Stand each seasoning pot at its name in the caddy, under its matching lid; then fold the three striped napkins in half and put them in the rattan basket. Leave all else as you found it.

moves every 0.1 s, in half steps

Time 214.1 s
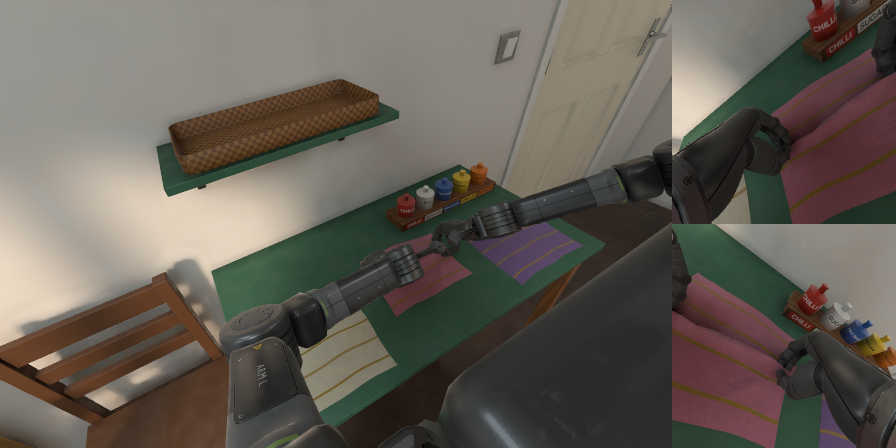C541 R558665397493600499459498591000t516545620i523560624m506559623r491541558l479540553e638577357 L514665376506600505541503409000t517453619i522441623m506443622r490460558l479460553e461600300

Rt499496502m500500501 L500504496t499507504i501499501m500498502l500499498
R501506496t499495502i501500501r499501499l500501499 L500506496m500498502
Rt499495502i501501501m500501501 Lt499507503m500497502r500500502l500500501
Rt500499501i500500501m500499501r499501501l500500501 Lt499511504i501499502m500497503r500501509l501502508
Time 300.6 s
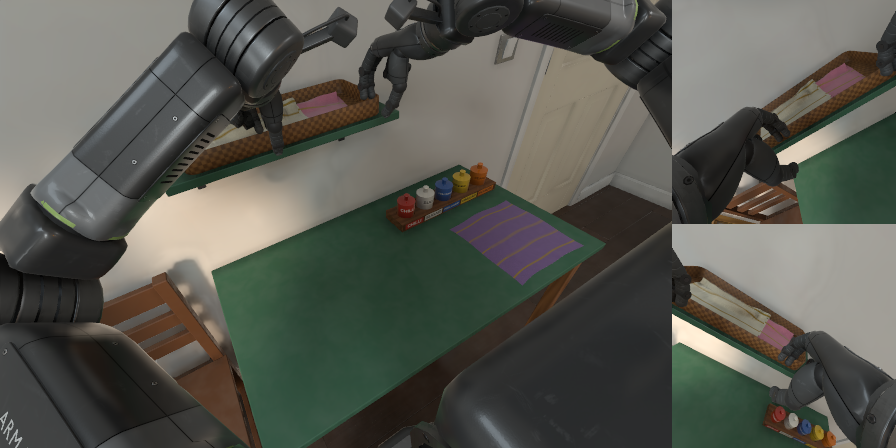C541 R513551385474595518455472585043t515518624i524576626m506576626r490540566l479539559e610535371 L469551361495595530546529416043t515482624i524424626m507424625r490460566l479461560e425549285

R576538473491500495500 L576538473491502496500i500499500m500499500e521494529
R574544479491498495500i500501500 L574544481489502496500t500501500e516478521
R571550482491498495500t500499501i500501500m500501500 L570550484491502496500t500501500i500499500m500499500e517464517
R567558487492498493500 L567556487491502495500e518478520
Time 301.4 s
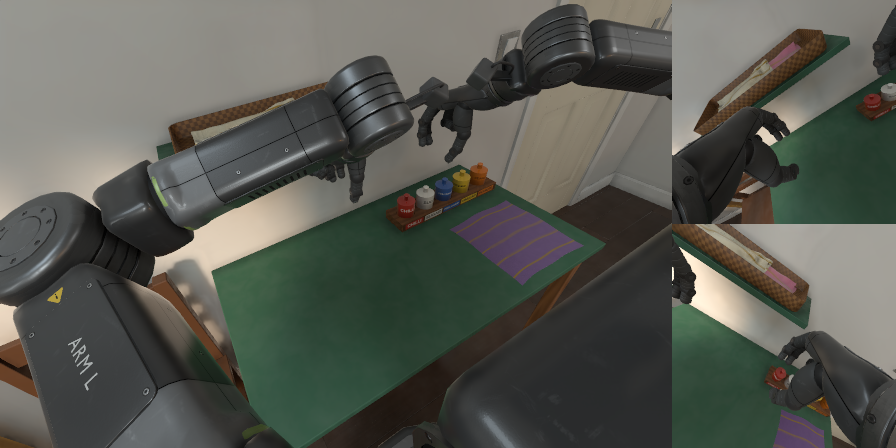C541 R539572381482598507452485586047t515516624i524578626m506578626r490540566l479539559e637547361 L494573357501598518545516412046t515484624i524423626m507422626r490460566l479461560e434546296

R551568500492498493500t500499500i500501500 L554570503491504495500t500501500i500499500m500499500
R553570501492498493500 L554570503491502495500
R553570501492498493500m500501500 L554568503491502496500
R552568503494498493500 L552568503491502496500
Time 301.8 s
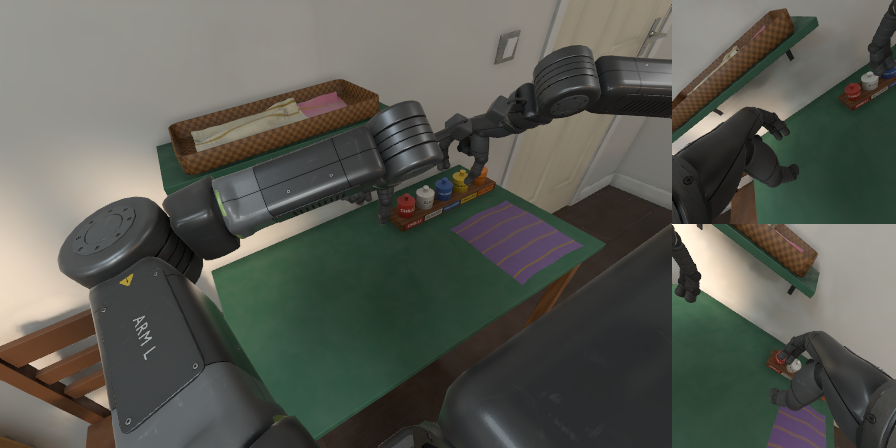C541 R551589381487599501450493586048t515515624i524578626m506579626r490540566l479539559e647553353 L507589358504599510543508410048t515485624i524422626m507421626r490460566l479461560e441553303

R550570504494498493500i500501500 L551572502493502495500t500501500i500499500
R546576502494500493500 L546576502493502495500e534538523
R542578503496500494500 L543578505495504496500
R537580503496498494500 L538580506494504498500
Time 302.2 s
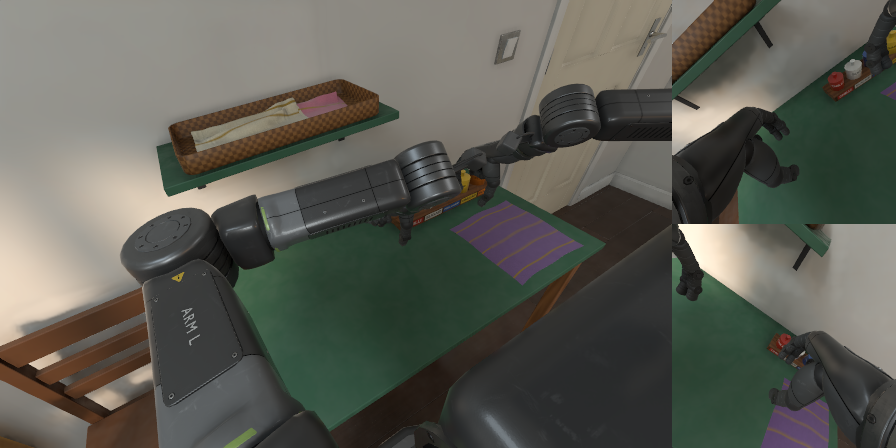C541 R560602382491600497449498586049t515515624i524579625m506579626r490540566l479539559e654556346 L516602359506600506542503409049t515485624i524421626m507421626r490460566l479461560e448561308

R535582504 L537584505496502499500
R528586504499500497500 L530584505
R525588503499500497500 L526588505498502499500e528544506
R518586503 L521586506e525540503
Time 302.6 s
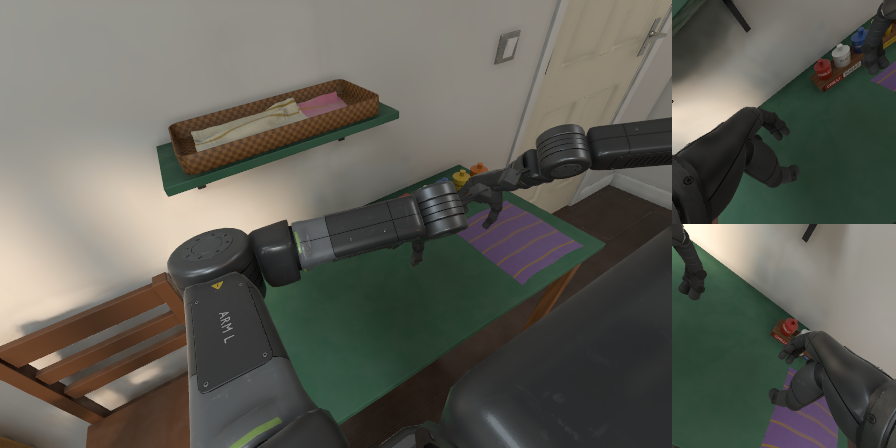C541 R567622384493600495448501586049t515515624i524579625m506579626r490540566l479539559e657558342 L523622361507600503541500409049t515485624i524421626m507421626r490460566l479461560e454571310

R516584504501498498500 L517586506500502500500e525540501
R511574504 L513574505
R509562504 L511560504
R507542503 L507542503500502500500
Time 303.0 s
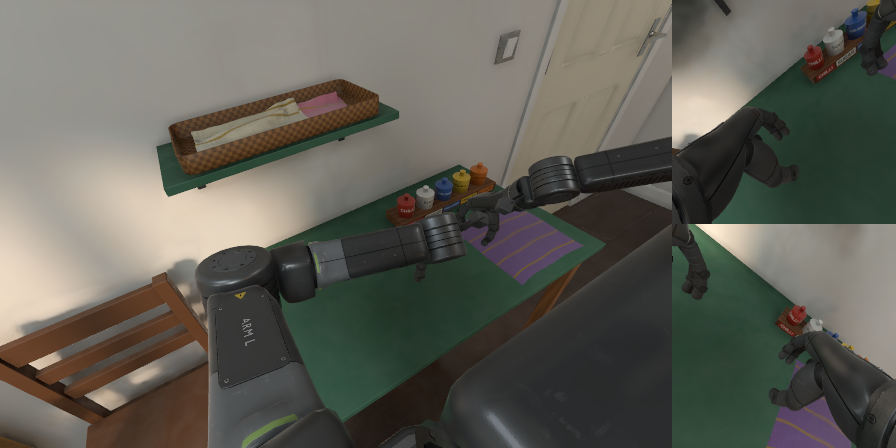C541 R570637385494600495448501585049t515515624i524579625m506579626r490540566l479539559e656560344 L526637362507600503540500408049t515485624i524421626m507421626r490460566l479461560e458579310

R506526500 L506528500
R501510498
L501502498
hold
hold
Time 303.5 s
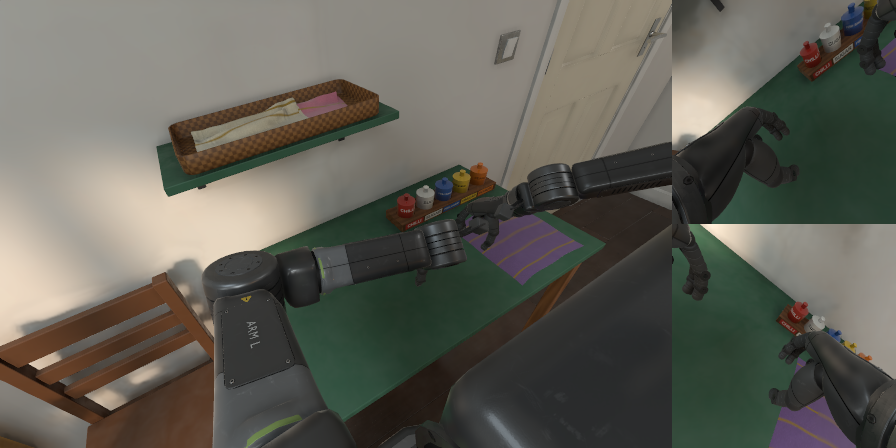C541 R570639385494600495448501585049t515515624i524579625m506579626r490540566l479539559e656561344 L527639362507600503539500408049t515485624i524421626m507421626r490460566l479461560e459581309

hold
hold
R496498500 L496498499
L494498498
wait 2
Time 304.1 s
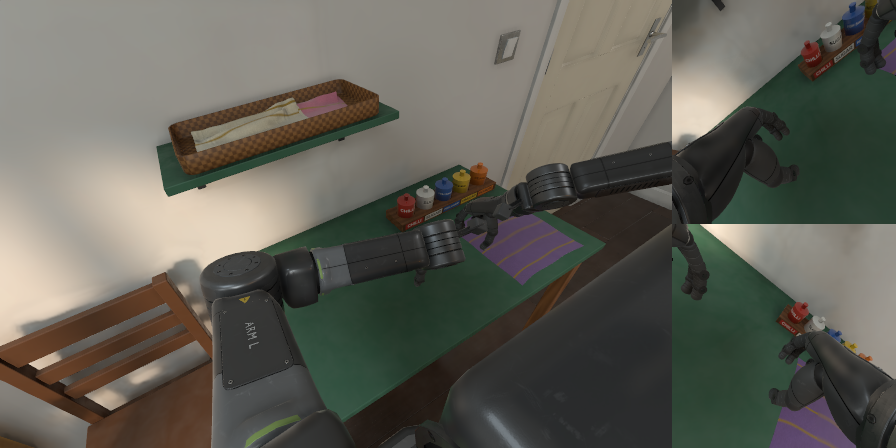C541 R570639385494600496448501585049t515515624i524579625m506579626r490540566l479539559e655561344 L526639362507600503539500408049t515485624i524421626m507421626r490460566l479461560e459581309

R499498497
hold
B500498500
B500492500
B500483500
L504500501 B500473500
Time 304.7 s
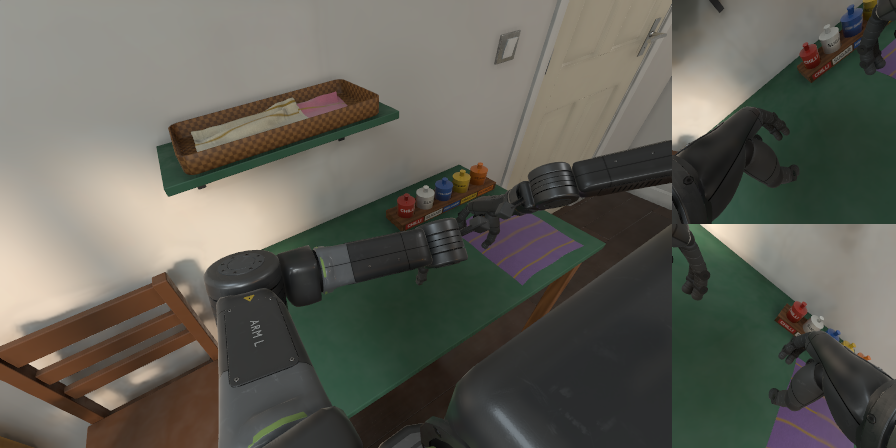C541 R571639386494600496448501585049t515515624i524579625m506579626r490540566l479539559e658561346 L527639363507600503539500408049t515485624i524421626m507421626r490460566l479461560e462581311

B500464500
B500458500
B500452500
B500448500
